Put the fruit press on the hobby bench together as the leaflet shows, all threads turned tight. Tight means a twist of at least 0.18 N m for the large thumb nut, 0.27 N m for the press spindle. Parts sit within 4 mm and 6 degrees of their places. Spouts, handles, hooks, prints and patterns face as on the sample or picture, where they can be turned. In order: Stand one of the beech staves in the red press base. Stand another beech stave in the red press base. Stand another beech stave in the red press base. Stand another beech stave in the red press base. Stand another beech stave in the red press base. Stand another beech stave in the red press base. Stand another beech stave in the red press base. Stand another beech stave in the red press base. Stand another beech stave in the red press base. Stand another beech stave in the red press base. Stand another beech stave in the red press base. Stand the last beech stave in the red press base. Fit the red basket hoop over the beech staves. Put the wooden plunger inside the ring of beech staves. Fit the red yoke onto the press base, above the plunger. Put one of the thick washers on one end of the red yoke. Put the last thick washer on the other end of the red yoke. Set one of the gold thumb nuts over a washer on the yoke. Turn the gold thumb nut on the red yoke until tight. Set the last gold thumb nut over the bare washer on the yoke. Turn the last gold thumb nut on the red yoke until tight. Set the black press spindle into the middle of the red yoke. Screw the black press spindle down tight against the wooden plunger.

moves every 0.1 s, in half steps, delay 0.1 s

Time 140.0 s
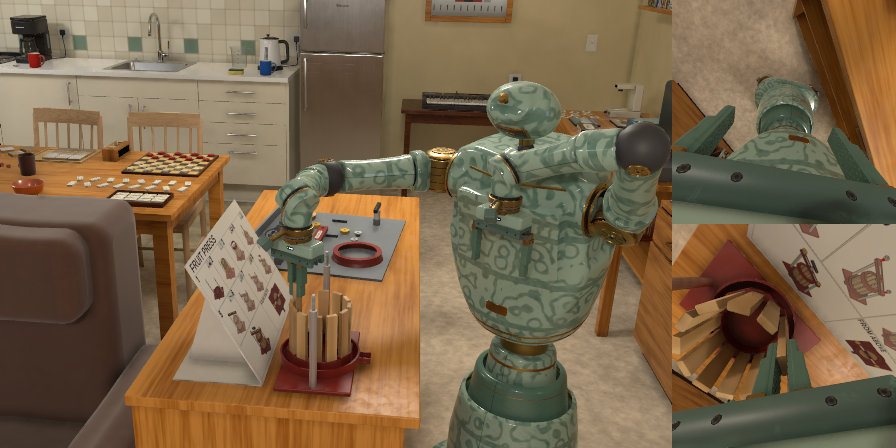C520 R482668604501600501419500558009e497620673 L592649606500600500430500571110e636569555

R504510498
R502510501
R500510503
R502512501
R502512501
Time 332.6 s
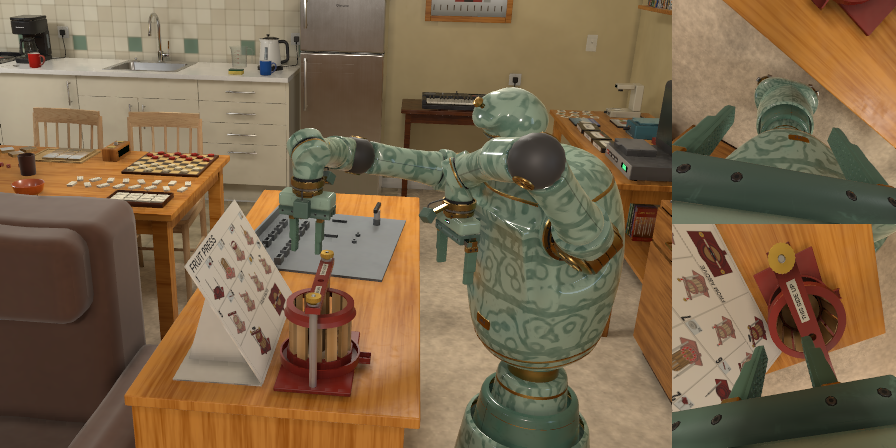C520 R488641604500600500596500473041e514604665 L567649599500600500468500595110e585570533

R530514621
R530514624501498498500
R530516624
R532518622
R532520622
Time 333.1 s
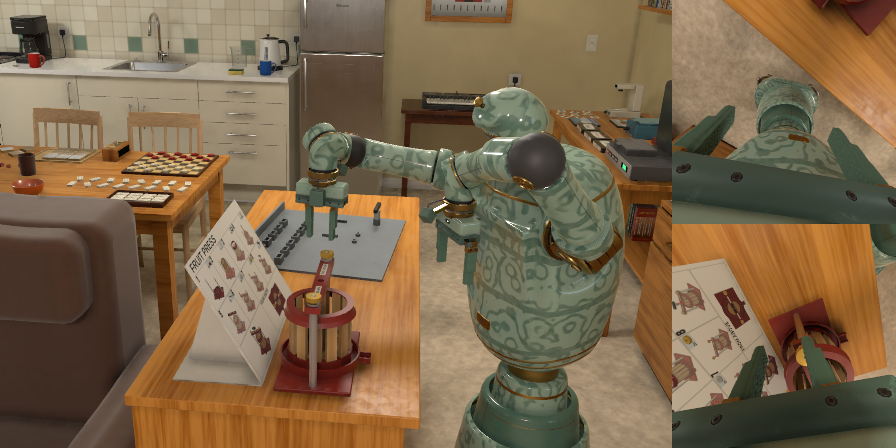C520 R495645634499600500596500474041e510609698 L567649599500600500468500595110e585570533

R532520622501498498500
R530520624
R530522624
R529522623
R529520623501498498500
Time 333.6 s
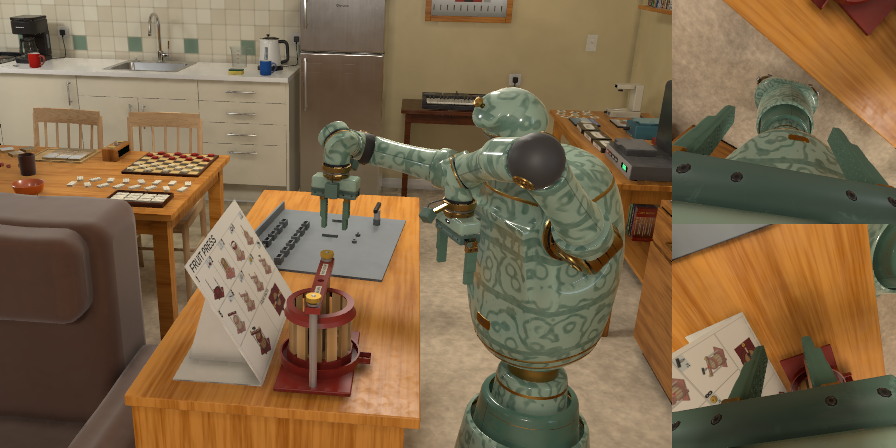C520 R503651666500600500597500474041e520615729 L567649599500600500468500595110e585570533

R532520622
R532520622
R529520623
R529520623
R530520624
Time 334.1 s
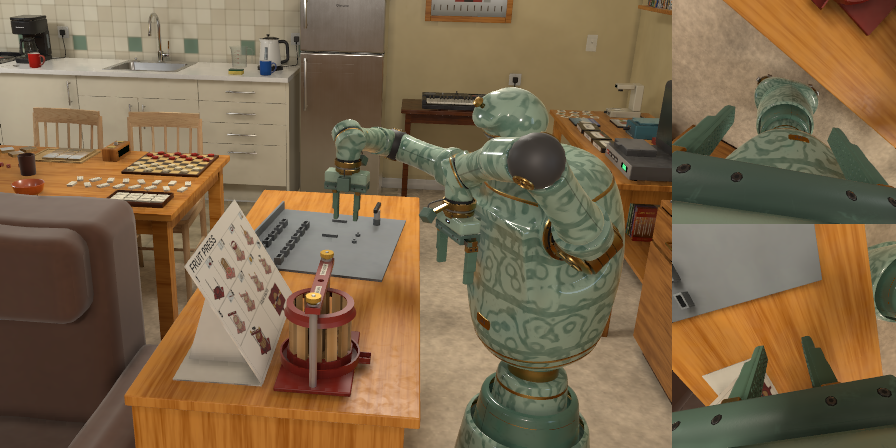C520 R511656697500600500597500475041e545619754 L567649599500600500468500595110e585570533

R530518624500498500500
R529518623
R529520623503498500500
R529520623e605498515
R529520626e597500507
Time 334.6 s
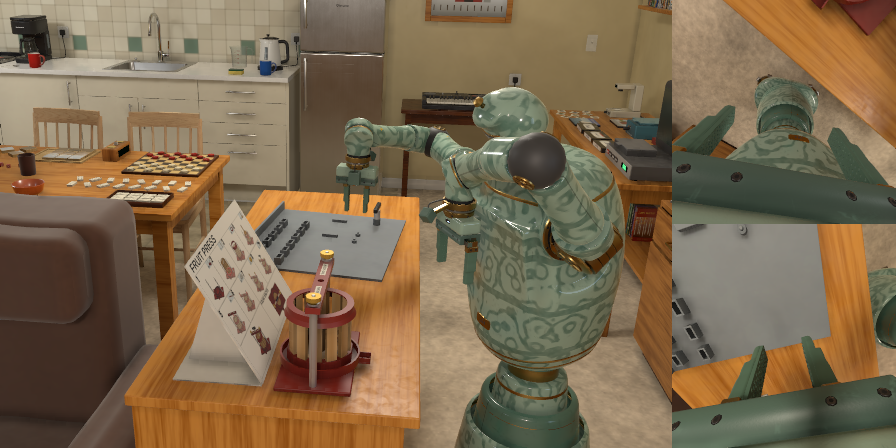C520 R518661725500600499597500476041e575619766 L567649599500600500468500595110e585570533

R529520626e585498501
R529520623502498501500e568494497
R529522623e562494495
R530524624e543494494
R530524624e533496494
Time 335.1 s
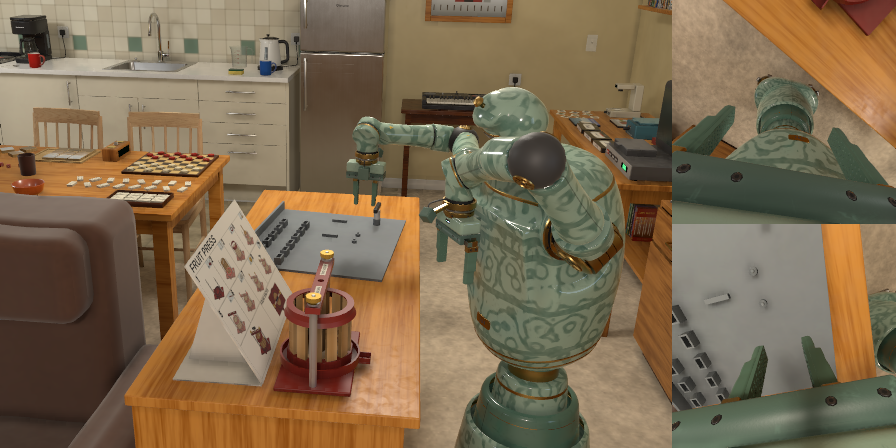C520 R526667760500600499597500477041e596618766 L567649599500600500468500595110e585570533

R529524623e519496497
R528526624503498500500e508498499
R529526623e497500500
R529526618e489502502
R527524612e481504503
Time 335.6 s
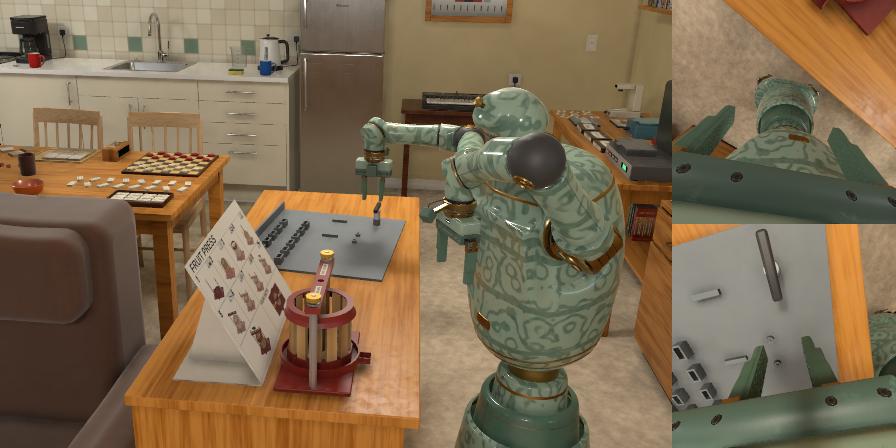C520 R534673791500600499598500478041e601618766 L567649599500600500468500595110e585570533

R522522591
R515518569
R509518543
R502516521
R500510507
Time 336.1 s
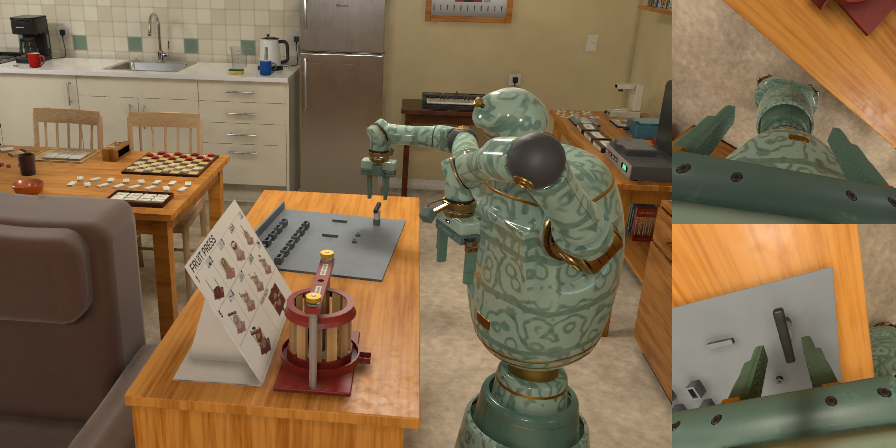C520 R538679809500600500598500478041e596619766 L567649599500600500468500595110e585570533

hold
hold
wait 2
R502506497
R503516495
R503526495
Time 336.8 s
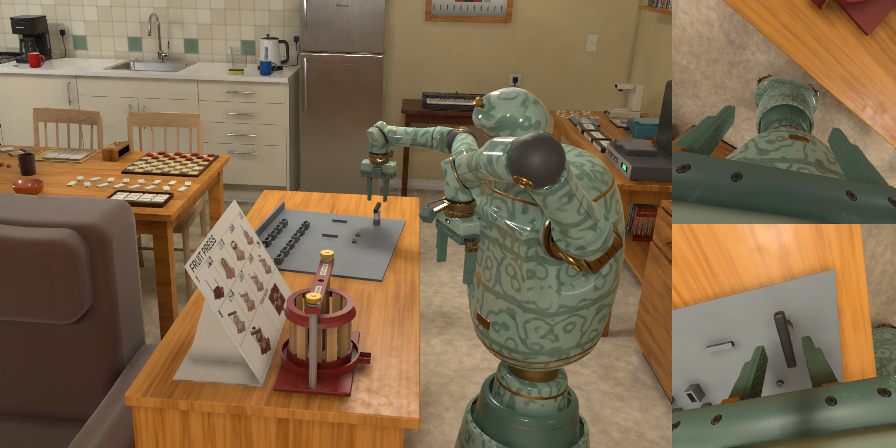C520 R538681809500600500598500478041e595620766 L567649599500600500468500595110e585570533

R502532497
R501530498
R501522498
hold
R500502500
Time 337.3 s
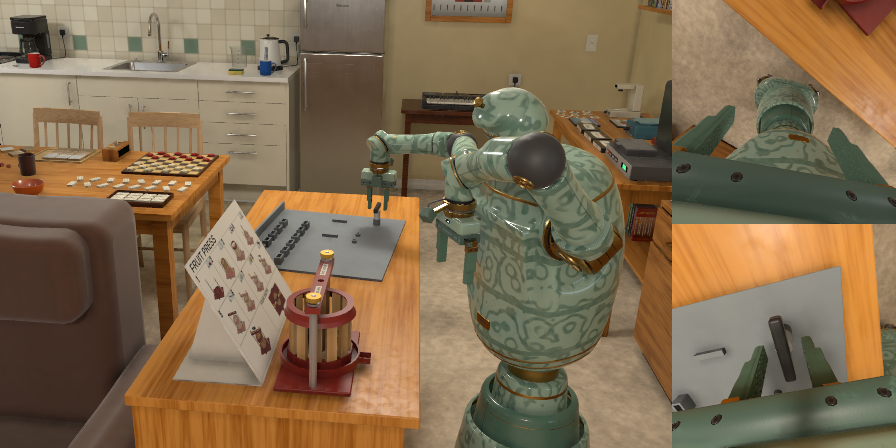C520 R539688809500600500598500478041e596622766 L567649599500600500468500595110e585570533

hold
hold
R500498500499500502460
hold
R501498498500500500500
hold
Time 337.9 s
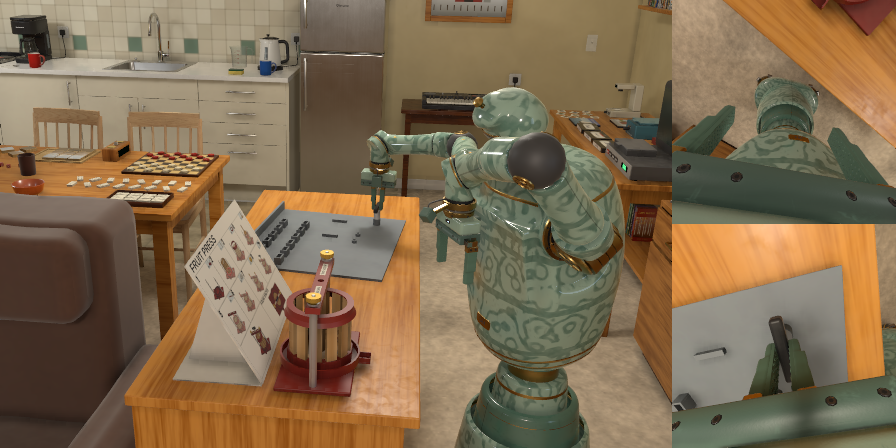C520 R539688809499600500598501478013e596622766 L567649599500600500468500595110e585570533

hold
R502490501
R502478501e503496500
R501458498e502488501
R500444490500498500500e504478501
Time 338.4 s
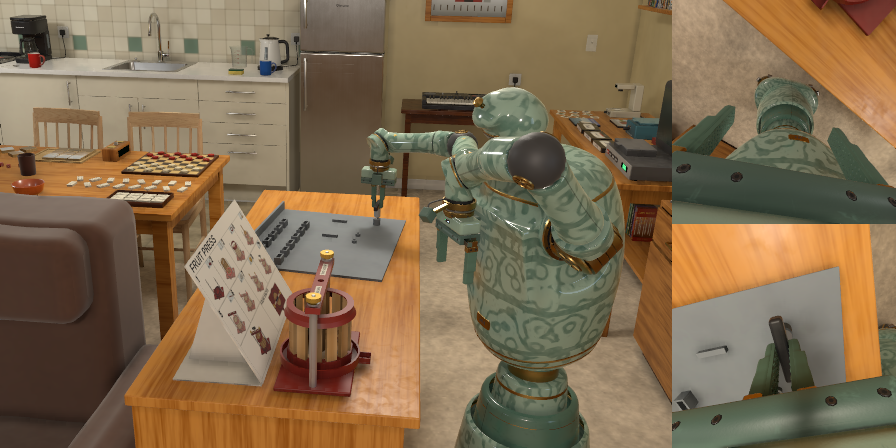C520 R539685809500600500598500478013e596622766 L567649599500600500468500595110e585570533

R497440469500494500500e513472499
R492440445500490500500e522476496
R486442419500482500500e526478494
R484444401498470499500e527476492
R483450388497458500500e522476493
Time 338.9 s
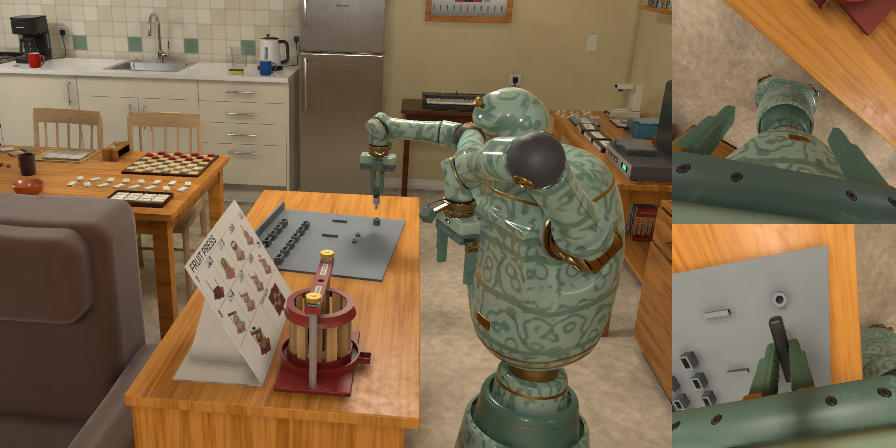C520 R536669796500600501599500488013e601616766 L567649599500600500468500595110e585570533

R483454385497448500500e513478495
R481458384498444499500e501486498
R479462383498444499500e493486500
R479466380499444502500e482488502
R480468379499442502500e473492503
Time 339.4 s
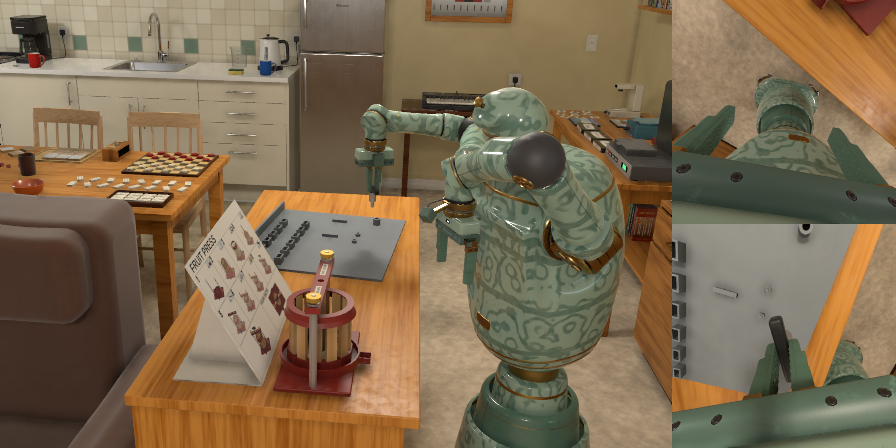C520 R531658767500600501594500534013e603611765 L567649599500600500468500595110e585570533

R480472379497442500500e459496506
R479476380498442499500e445500508
R477478379498442499500
R477480376499444502500
R477480376497444500500
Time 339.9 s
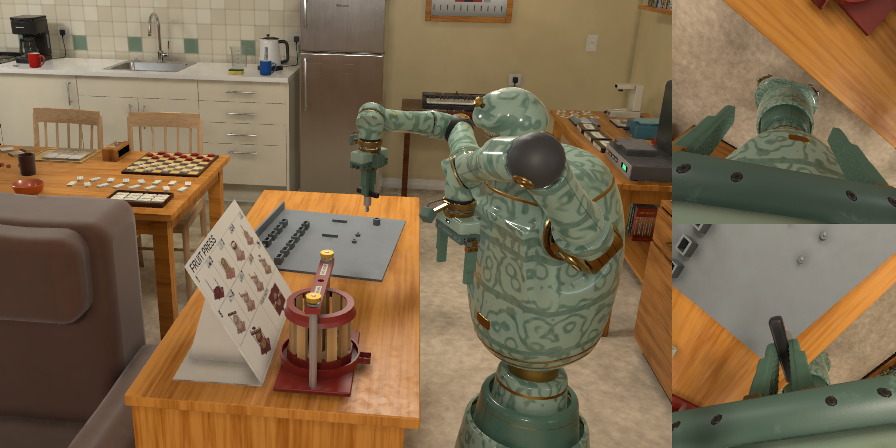C520 R526652736500600501565499576013e592609766 L567649599500600500468500595110e585570533

R478478377498442499500
R478478377498442499500
R477478376499442502500
R476476378499444502500e338564445
R476474378498444499500e344546423
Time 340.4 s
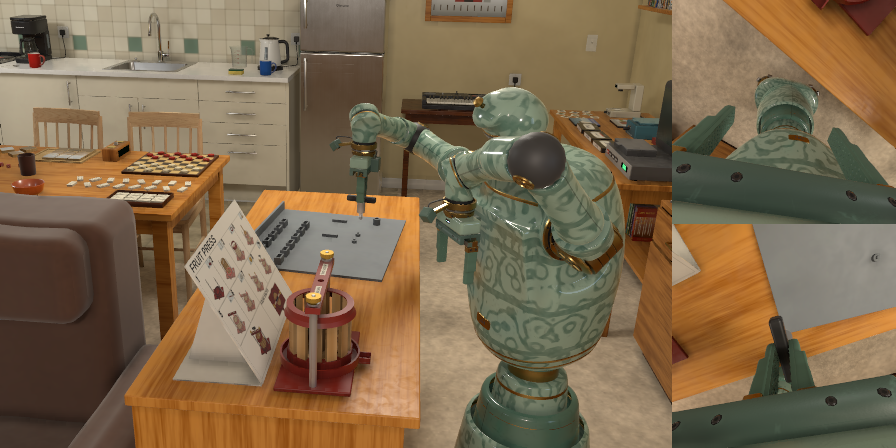C520 R520647705499600501520500598013e561616762 L567649599500600500468500595110e585570533

R476470378500442500500e366506413
R479468380500442500500e393470413
R479468380499444502500e412450409
R478468382499444502500e428442408
R477470383499444502500e436448399
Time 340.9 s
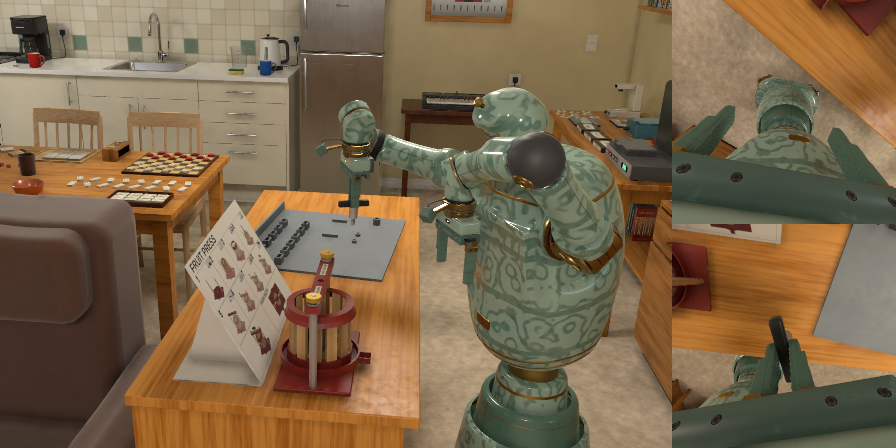C520 R513639674500600500469500595013e528615740 L567649599500600500468500595110e585570533

R478468382499444502500e444456395
R478470382498444499500
R476472381498444499500
R475474382497444500500
R476474381499444502500
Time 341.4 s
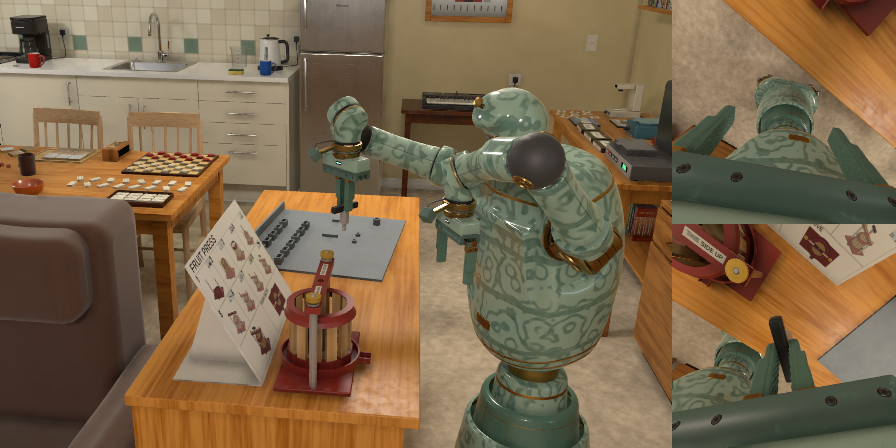C520 R507632643500600501427500568013e515603712 L567649599500600500468500595110e585570533

R474478380499444502500
R474482380499444502500
R474486380497446500500
R473490381497452500500
R476504391497464500500
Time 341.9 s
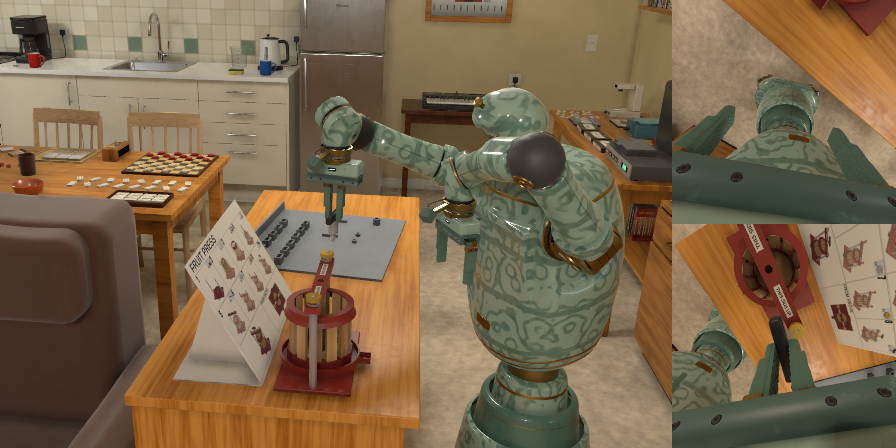C520 R501627612500600501403500525013e514593682 L567649599500600500468500595110e585570533

R479520405497476500500
R484538432497486500500
R489550460
R493544483497498500500
R496530495e490530500
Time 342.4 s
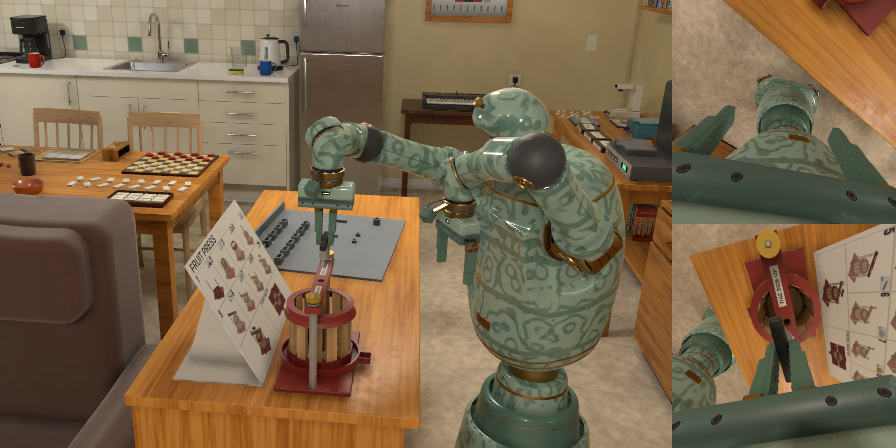C520 R497635594499600500400499509013e519595661 L567649599500600500468500595110e585570533

R500514500
hold
R502500501
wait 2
R499502502
R497506500
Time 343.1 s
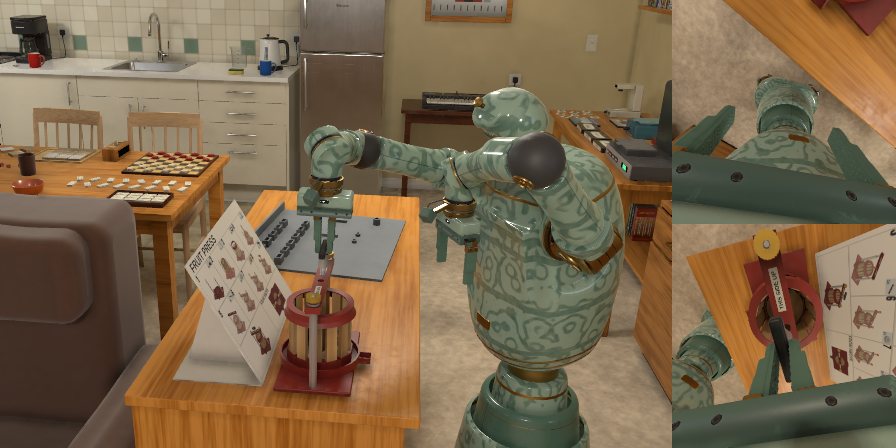C520 R496638594499600500400499509013e517599661 L567649599500600500468500595110e585570533

R494510501501500498500
R496510499
R498510499
R500510500
R502510501
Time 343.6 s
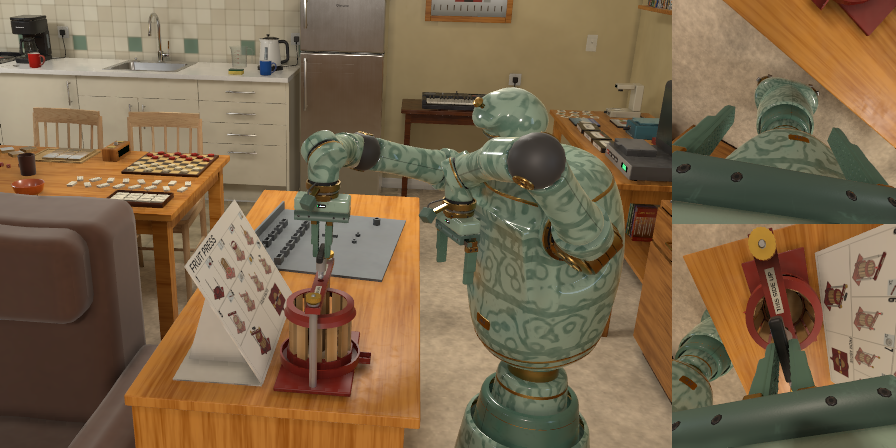C520 R495640593500600500400500509013e517600660 L567649599500600500468500595110e585570533

R502510501
R502510501
R502510501
R502508501498500499500
R502498501500500500500
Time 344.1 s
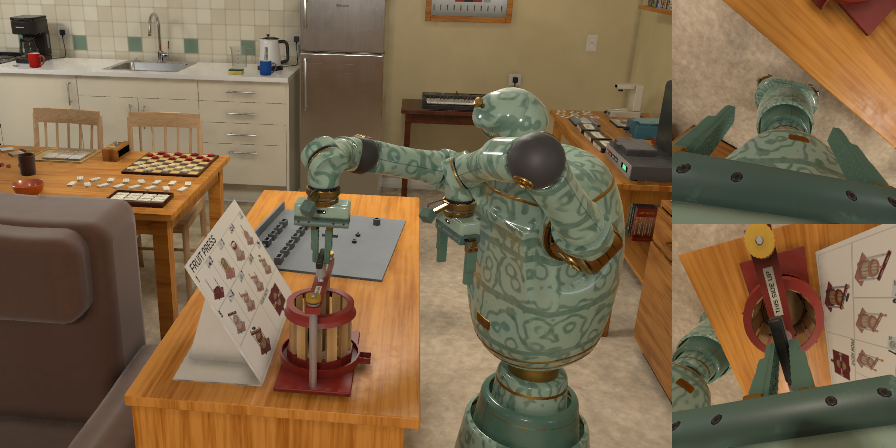C520 R495643594500600500400500509014e516602661 L567649599500600500468500595110e585570533

R503498500
hold
hold
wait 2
R503498500500524500500
R502500501498548499500
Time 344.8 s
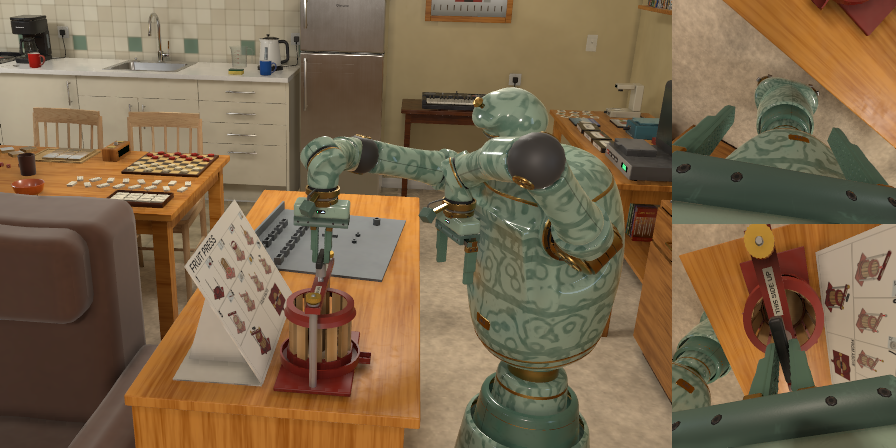C520 R495643594500600500400500509013e516602661 L567649599500600500468500595110e585570533

R502500501498574499500
R502500501498592499500
R502500501498590499500
R502500501500574500500
R502498501500544500500
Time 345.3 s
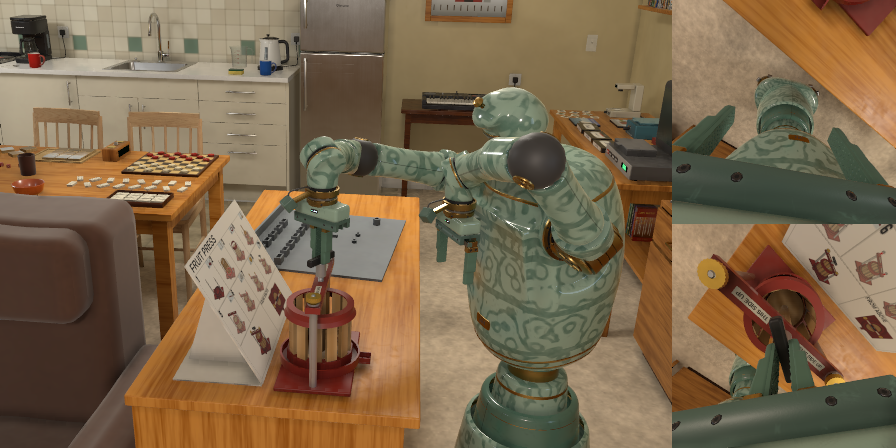C520 R495643594501600500426501567013e516604661 L567649599500600500468500595110e585570533

R502498501499518502500
hold
hold
R502500501500500500540
R502498501500500500540
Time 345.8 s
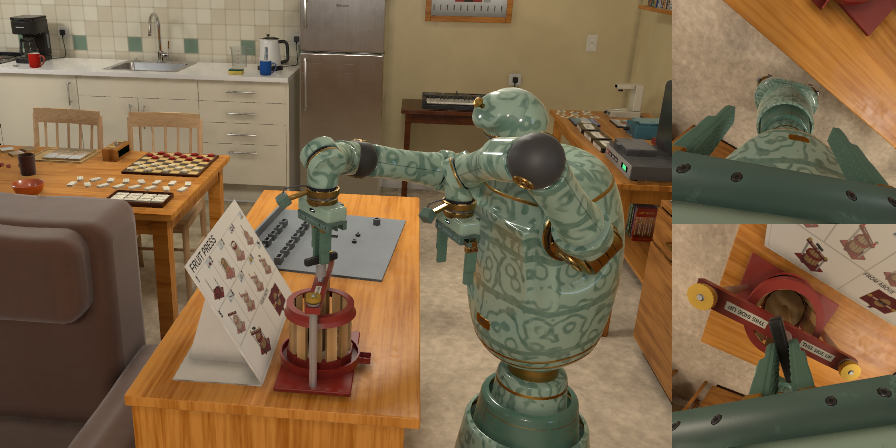C520 R495643594501600500441500580013e516604661 L567649599500600500468500595110e585570533

R502498501500500500540
R502498501499500502540
R502498501499500502531
hold
hold
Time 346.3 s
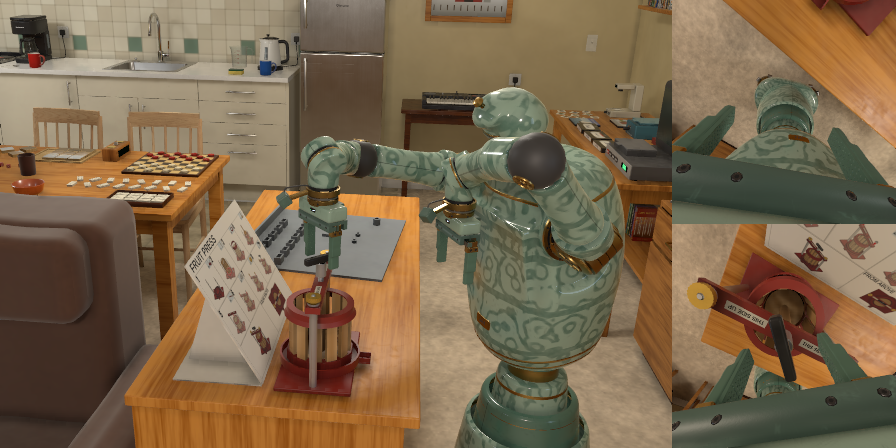C520 R495643594500600500441500581085e516605661 L567649599500600500468500595110e585570533

hold
R504500501
R528500502500496500500
R554500503500490500500e492514511
R570500491500486500500e497512500
R569500471500484500500e507506476
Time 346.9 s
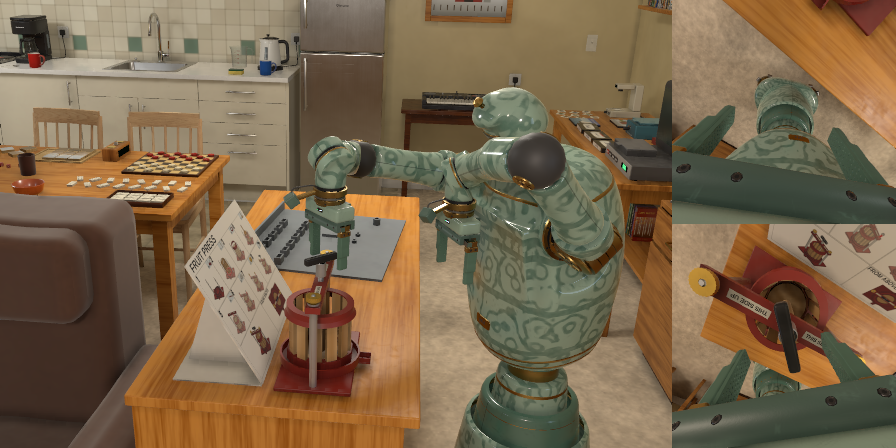C520 R501643594500600500438500579084e515606662 L567649599500600500468500595110e585570533

R554500450501482498500
R532500440501480498500
R501500440500480500500
R472500449500482500500
R448500473500482500500
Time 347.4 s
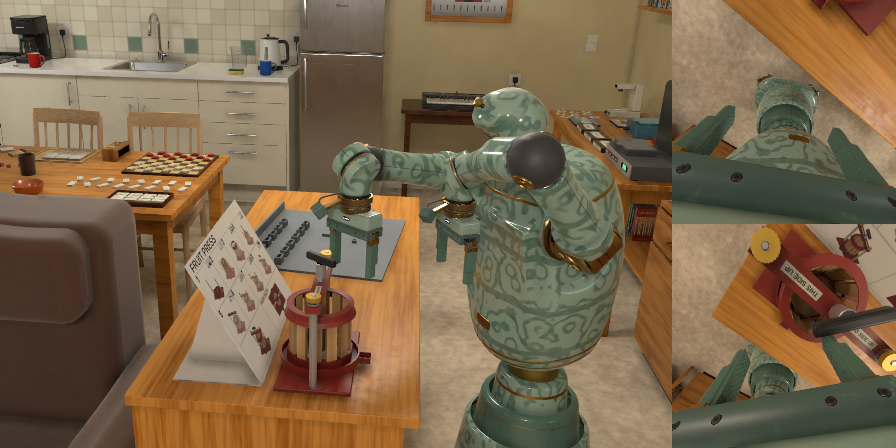C520 R511644583500600500426500568085e520605652 L567649599500600500468500595110e585570533

R438500501499482502500
R444498534499482502500
R460498557499482502500
R487498574499482502500
R518500576500482500500
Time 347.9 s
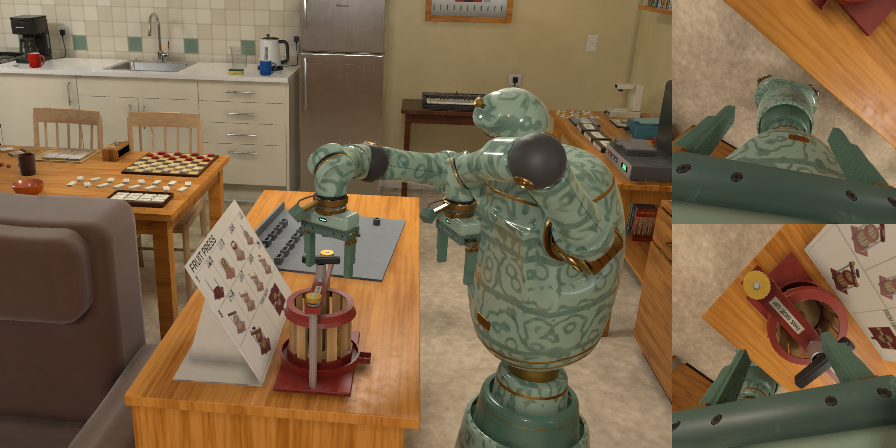C520 R498644585501600500416500555084e520603652 L567649598500600500468500595110e585570533

R549500559500482500500
R566500534500482500500e483510542
R570500501501482498500e497510505
R563500473501484498500
R542500451501482498500
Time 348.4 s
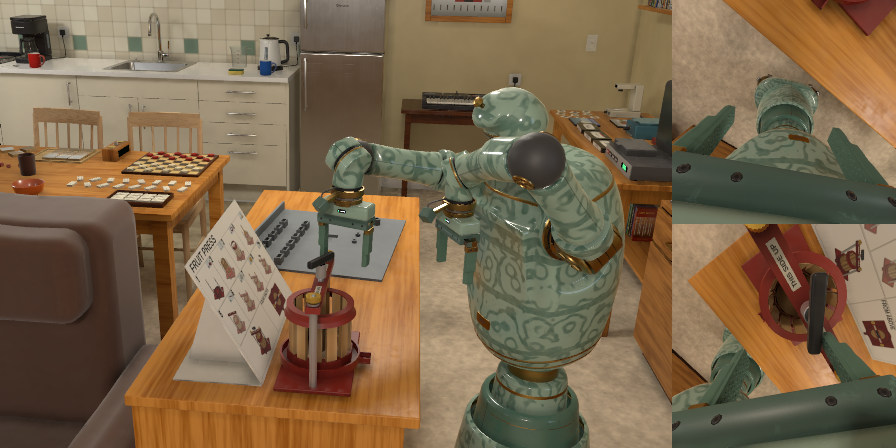C520 R509644596500600499408500540085e514605666 L567649599500600500468500595110e585570533

R512500440501482498500
R479500446500482500500
R453500462500482500500
R439500494500482500500
R437500524499482502500
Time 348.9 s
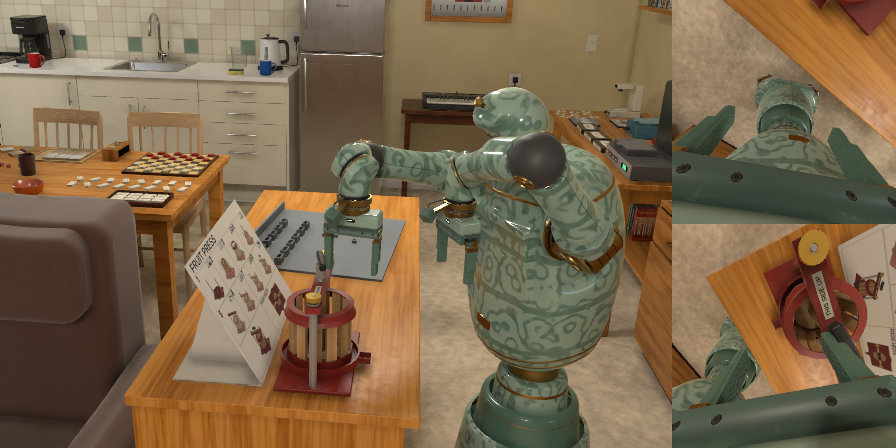C520 R509644584501600500403501525084e519603653 L567649599500600500468500595110e585570533

R451500553499482502500
R470500571499482502500
R504500574500482500500
R535500568500482500500e474510572
R559500544502482501500
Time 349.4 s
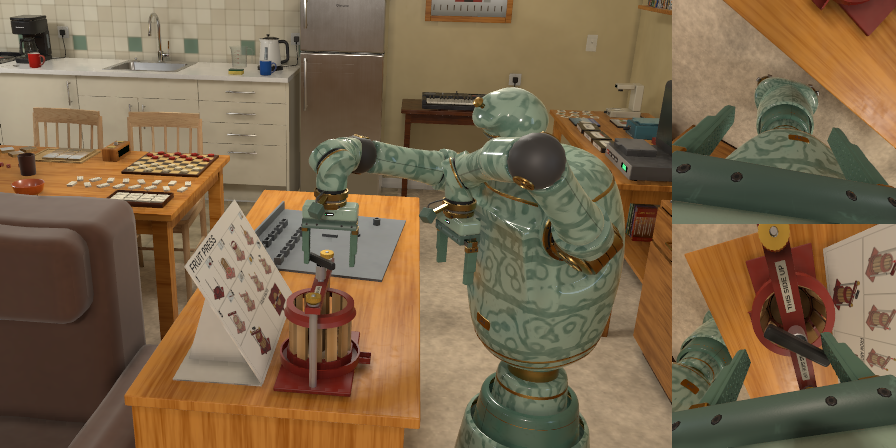C520 R500645596501600499400501509084e515603665 L567649599500600500468500595110e585570533

R567500515502484501500
R564500482501484498500
R547500457501482498500
R516500443501480498500
R487500442500482500500
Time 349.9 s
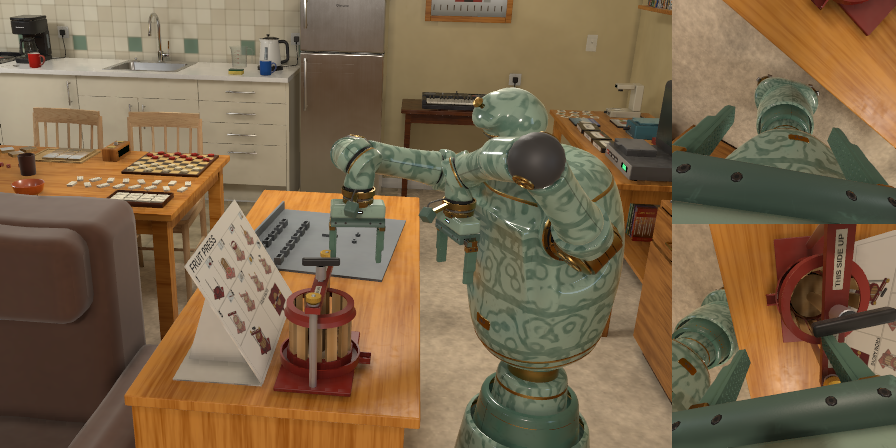C520 R514645597500600500400500493085e514604668 L567649599500600500468500595110e585570533

R458500459500482500500
R437500482499482502500
R431500515499482502500
R440498541499482502500
R462500564499482502500
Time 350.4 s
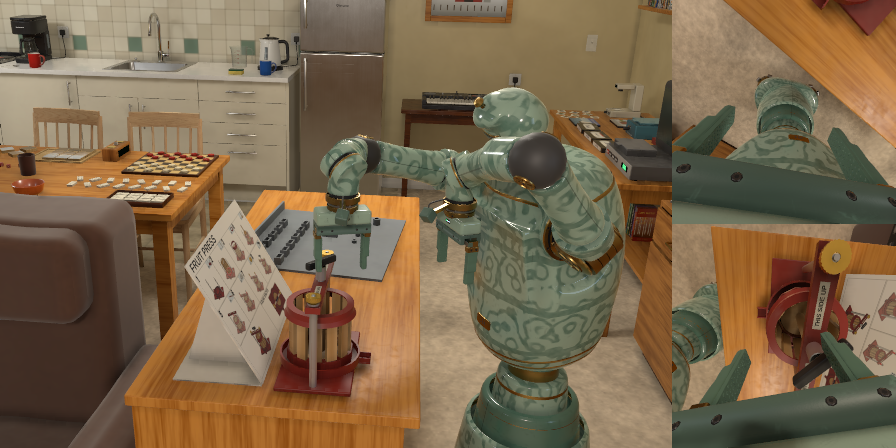C520 R504645590501600500403501476083e517602660 L567649599500600500468500595110e585570533

R489500575499482502500e475508578
R523500572502482501500
R547498555502484501500
R563500522501484498500
R566500493501482498500
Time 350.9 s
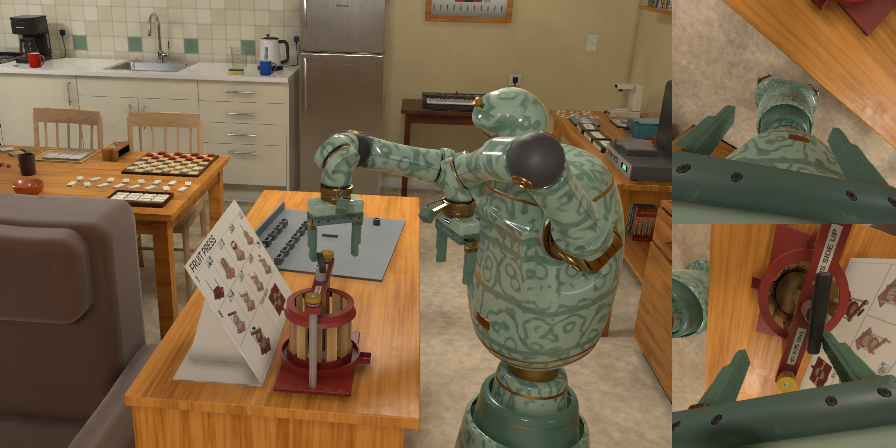C520 R502646605500600499408500462085e512602676 L566649599500600500468500595110e585570533

R550500464501482498500
R525500447500482500500
R492500441500482500500
R465500449500482500500
R441500473500482500500
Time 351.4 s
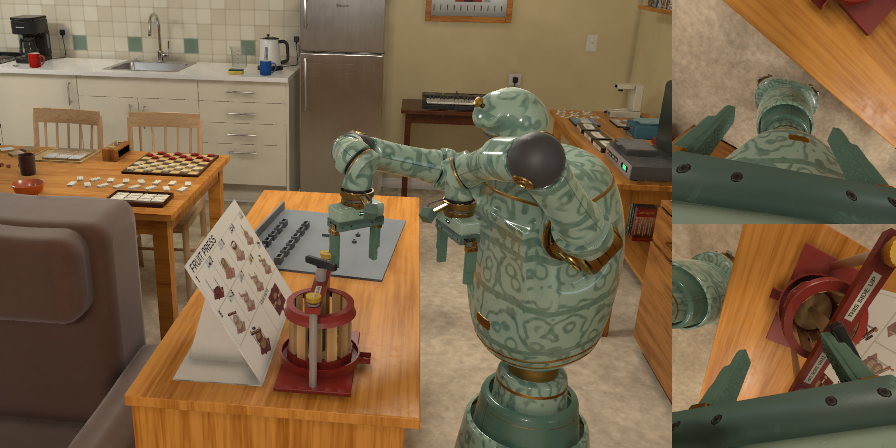C520 R512646597500600500415500447084e514601668 L567649599500600500468500595110e585570533

R430500499499480502500
R432500531499480502500
R448500554499482502500
R473500557499488502500
R496498541502492501500
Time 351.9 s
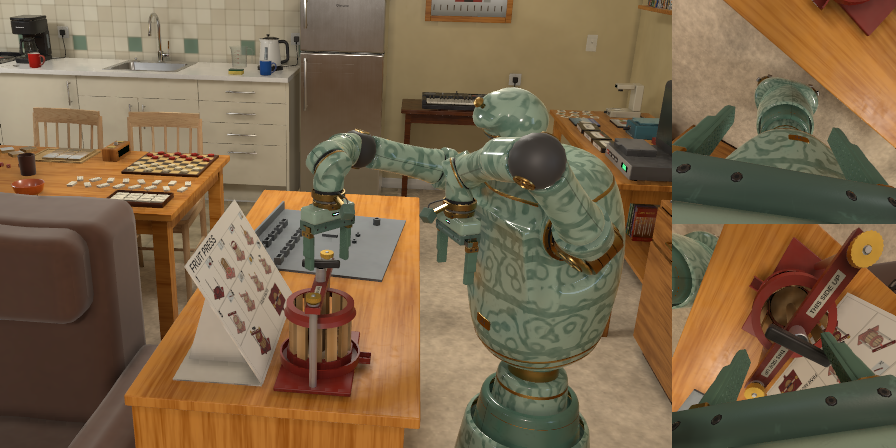C520 R497646599501600500426500433084e514600668 L567649599500600500468500595110e585570533

R497498505502496501500
R486498471
R491500450500500500500
R505500447
R510498465
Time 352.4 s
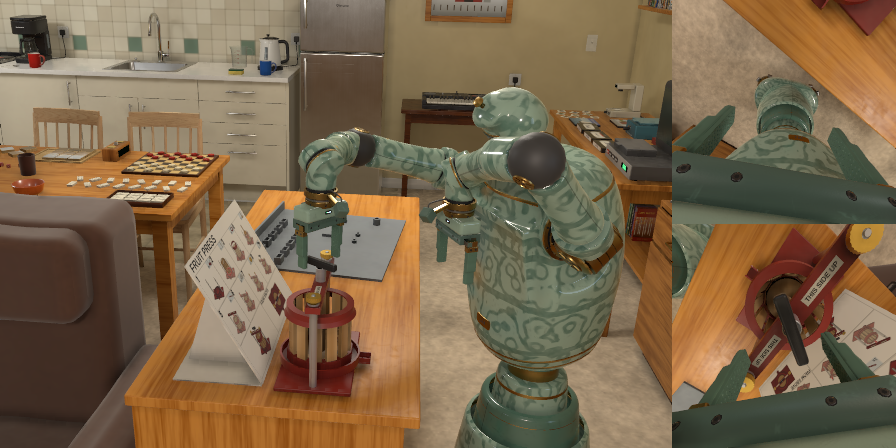C520 R494646598501600500429500430084e515600666 L567649599500600500468500595110e585570533

hold
hold
hold
R500500500500486500460
R500500500500476500460e498506499
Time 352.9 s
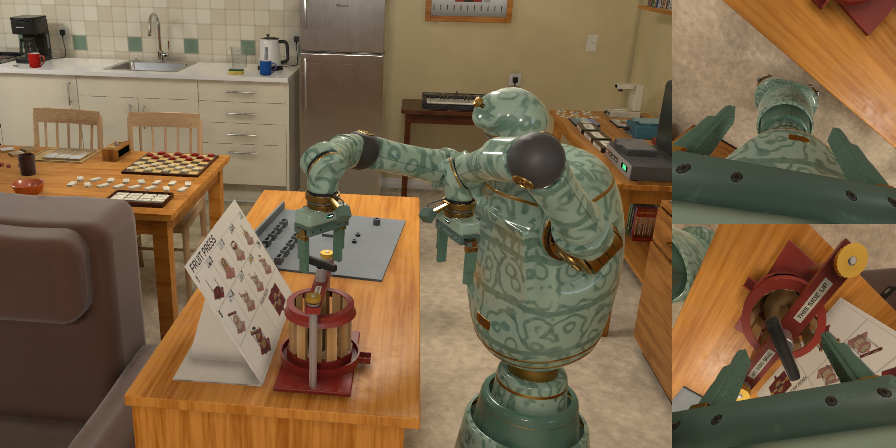C520 R495646594500600500429500430084e517600662 L567649599500600500468500595110e585570533

R502498501500482500460
R502498501500498500460
R502500501500522500466
R502500501500546500500
R502500501500572500500
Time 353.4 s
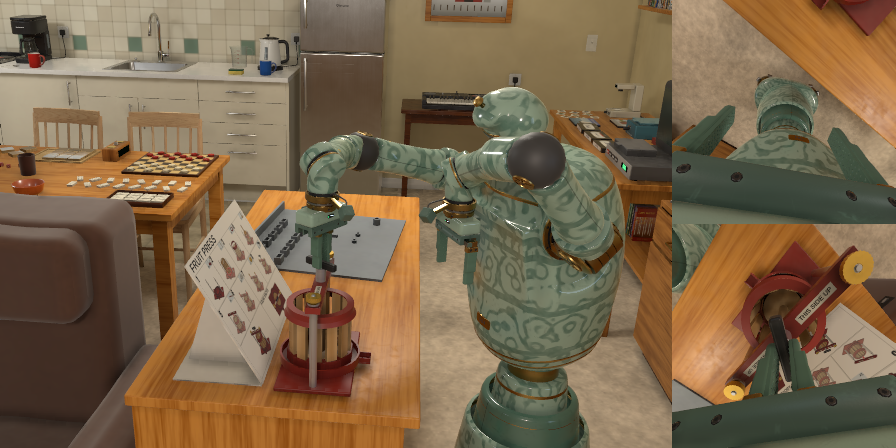C520 R495646594500600500432500426013e516600662 L567649599500600500468500595110e585570533

R503500500499588502500
R503500500497578500500
R501500498497560500500
R500500500498546499500
R500500500498538499500
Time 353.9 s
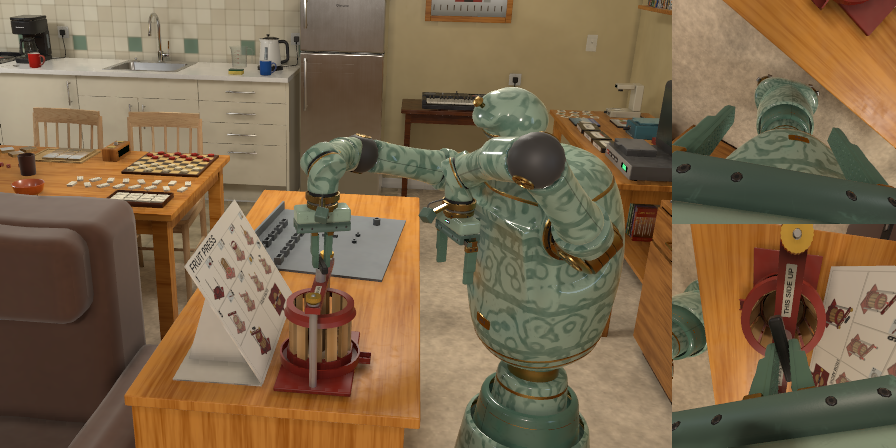C520 R495646594500600500402500480013e516602662 L567649599500600500468500595110e585570533

R500500500499532502500
R500500500499528502500
R500500500500524500500
R500500500500520500500
R500500500499514502500
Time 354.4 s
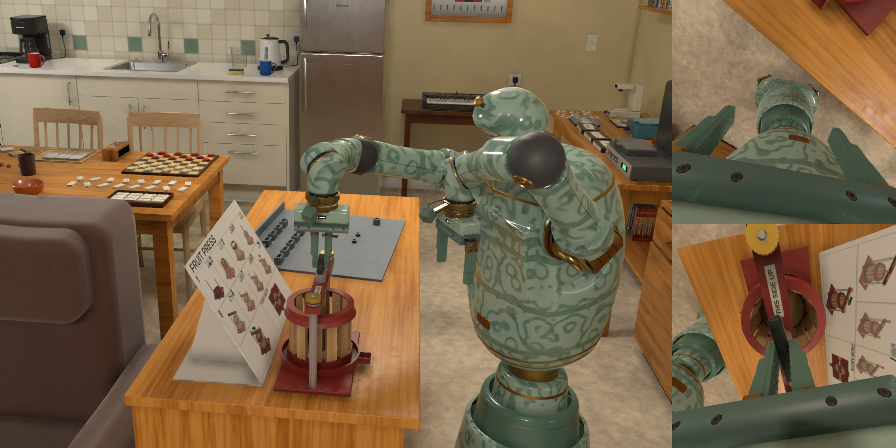C520 R495646594501600500400501506013e516602661 L567649599500600500468500595110e585570533

hold
hold
R500500500500502500540
R500500500500502500540
R501500498500502500540
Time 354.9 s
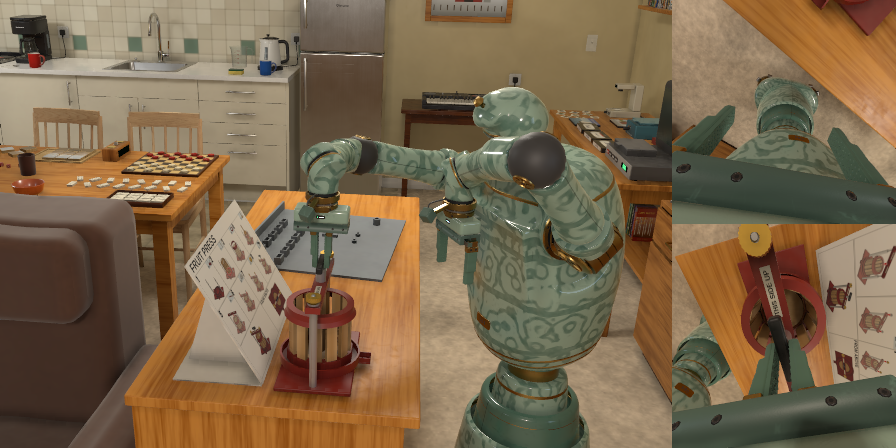C520 R495646594500600500401500511015e516603661 L567649599500600500468500595110e585570533

R503498500
R502496501
R502488501
R502480501
R503462502
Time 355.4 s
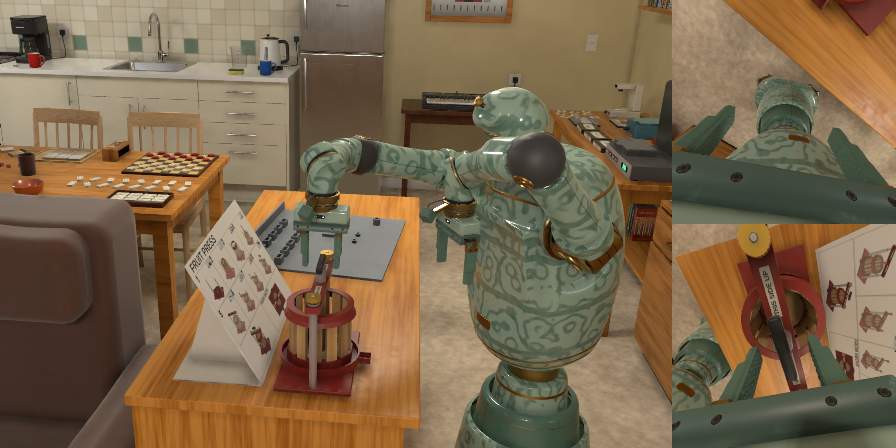C520 R495645594501600500401500512055e516602661 L567649599500600500468500595110e585570533

R506448502e511472495
R520444507e508474503
R535450512
R557462520
R575474526
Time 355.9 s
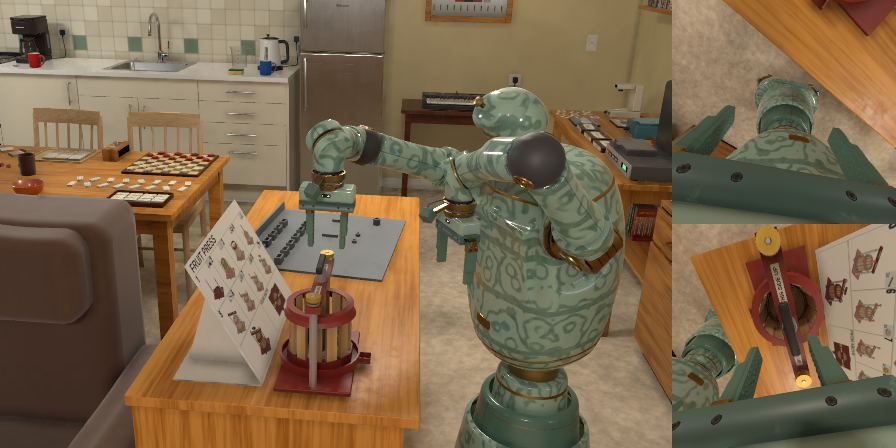C520 R499634595500600500401500512055e518596662 L567649599500600500468500595110e585570533

R574482527
R563486522
R546490515
R529494511
hold
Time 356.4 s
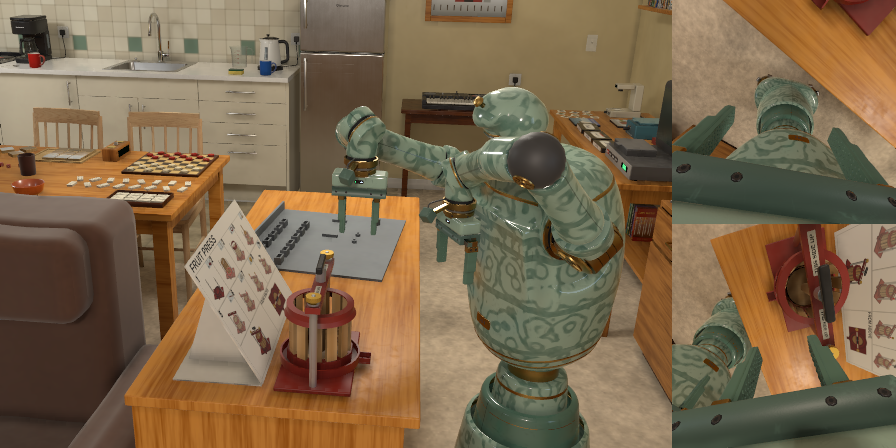C520 R514629600500600500401500512055e516593669 L567649599500600500468500595110e585570533

hold
hold
R503500500
hold
hold
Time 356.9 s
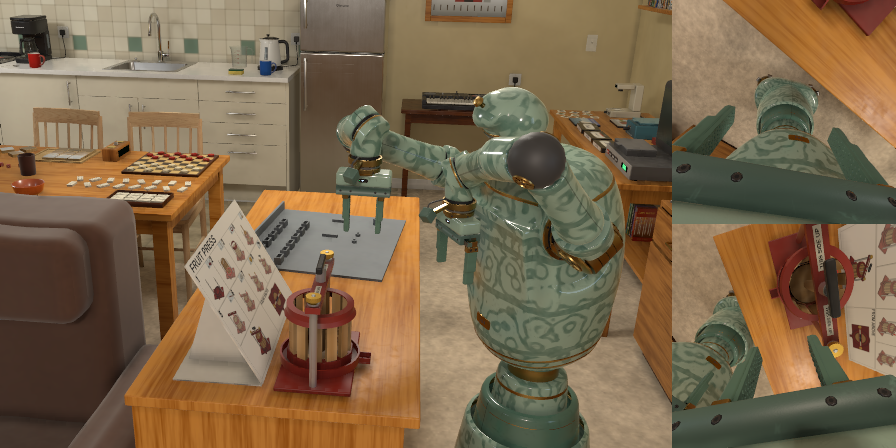C520 R516629601500600500401500512055e516593670 L567649599500600500468500595110e585570533

hold
hold
hold
hold
hold
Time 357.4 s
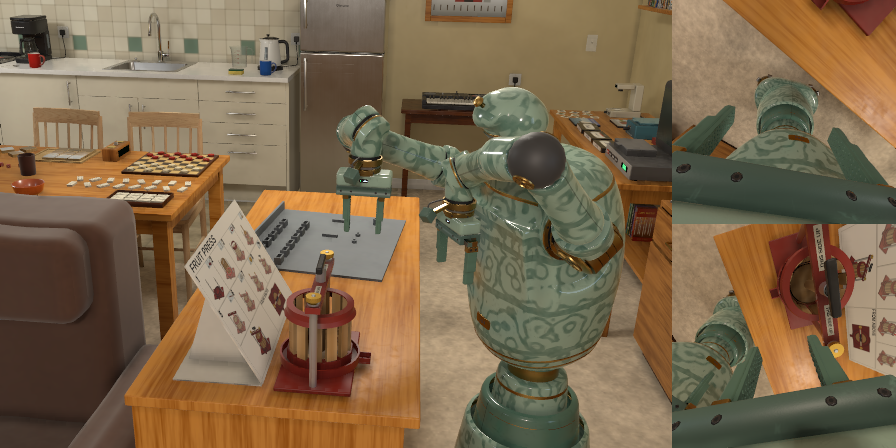C520 R516629601500600500401500512055e516593670 L567649599500600500468500595110e585570533

hold
hold
hold
hold
hold
